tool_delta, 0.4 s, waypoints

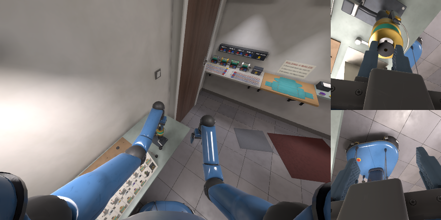R 235 728 392, 0 100 0, 100 0 -2, 94. L -42 736 512, 0 100 0, 95 0 -31, 26. Base. Camera 962, 0 72 69, 100 0 0

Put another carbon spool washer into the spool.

R500500500 L500500508500500500494 B500500500
